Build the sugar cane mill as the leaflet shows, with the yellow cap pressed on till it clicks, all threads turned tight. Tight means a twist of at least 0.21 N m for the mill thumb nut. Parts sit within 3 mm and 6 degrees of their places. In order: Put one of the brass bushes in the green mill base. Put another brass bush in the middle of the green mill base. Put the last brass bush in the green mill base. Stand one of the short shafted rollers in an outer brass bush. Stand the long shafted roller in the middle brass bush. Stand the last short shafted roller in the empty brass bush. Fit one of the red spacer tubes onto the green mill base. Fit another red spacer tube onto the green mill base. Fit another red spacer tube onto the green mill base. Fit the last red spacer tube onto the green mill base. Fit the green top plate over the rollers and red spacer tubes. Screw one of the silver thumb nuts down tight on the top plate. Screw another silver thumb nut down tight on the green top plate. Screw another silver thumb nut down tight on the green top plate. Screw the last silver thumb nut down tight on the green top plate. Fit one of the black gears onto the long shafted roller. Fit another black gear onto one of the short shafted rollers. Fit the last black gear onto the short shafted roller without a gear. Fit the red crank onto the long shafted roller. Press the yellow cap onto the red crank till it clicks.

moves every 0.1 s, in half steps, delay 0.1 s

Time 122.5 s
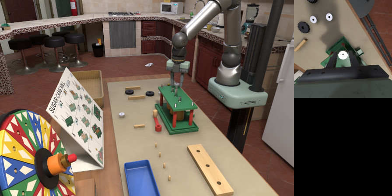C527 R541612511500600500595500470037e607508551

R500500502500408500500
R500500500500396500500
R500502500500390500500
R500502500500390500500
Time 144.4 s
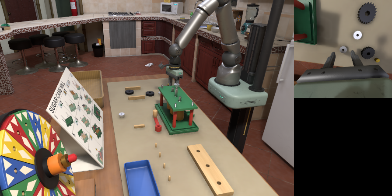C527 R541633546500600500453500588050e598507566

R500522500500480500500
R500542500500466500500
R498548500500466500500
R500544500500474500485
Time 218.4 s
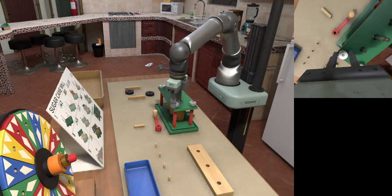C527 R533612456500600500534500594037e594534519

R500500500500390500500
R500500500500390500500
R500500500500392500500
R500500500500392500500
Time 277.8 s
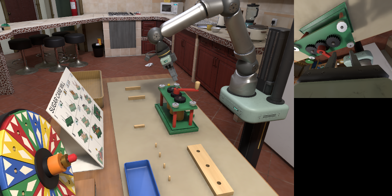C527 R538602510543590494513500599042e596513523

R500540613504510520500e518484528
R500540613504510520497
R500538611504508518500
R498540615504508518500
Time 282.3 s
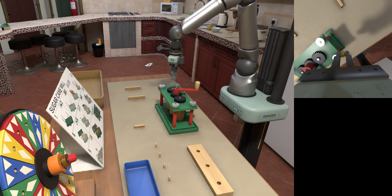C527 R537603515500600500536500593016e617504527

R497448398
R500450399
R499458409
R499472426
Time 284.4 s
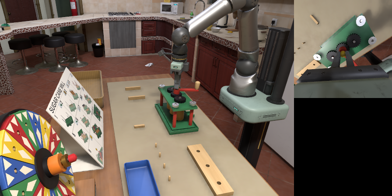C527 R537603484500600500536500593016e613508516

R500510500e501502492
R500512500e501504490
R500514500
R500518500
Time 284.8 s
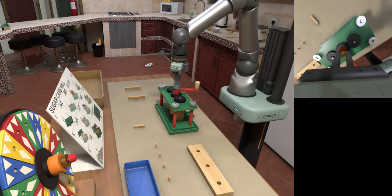C527 R537603484500600500536500593016e613508515

R502522500
hold
hold
R502514500
R502508500
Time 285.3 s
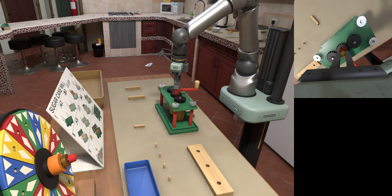C527 R537604484499600500536501593016e613508515

R502500500
R502494500
R502492500
hold
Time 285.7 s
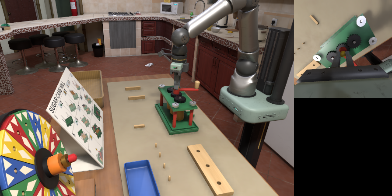C527 R537603484500600500536500593016e613508515

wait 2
R498498500
R496502500500498500500
R496506499
R498508500
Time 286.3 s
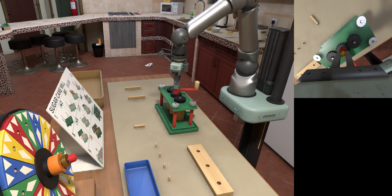C527 R537604484500600500535500594016e613508515

R498510498
R496510499
hold
R496510499500500502514
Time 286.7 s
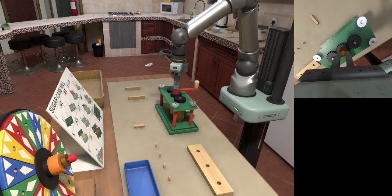C527 R536604484501600500535500594016e612508515

hold
hold
hold
hold
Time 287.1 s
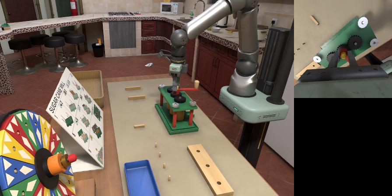C527 R536605483500600500535500594030e612509514

hold
R500478500500500500508
R500450500500500500522
R500424500
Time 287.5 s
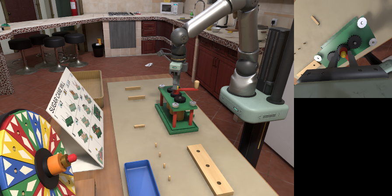C527 R536600483500600500535500594052e614508516

R500412500500500500507
R500424500
R500446500
R500474500
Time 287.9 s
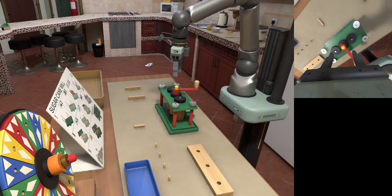C527 R536583483499600500535500594059e617506519

hold
R500500500
hold
hold
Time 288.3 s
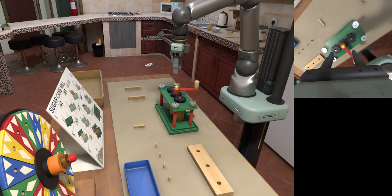C527 R536582483500600500535500594059e617505520

hold
hold
hold
hold
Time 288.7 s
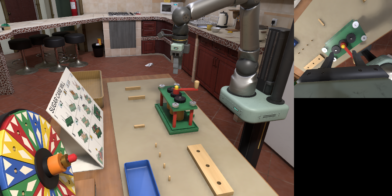C527 R536582483500600500535500594059e617505520

done
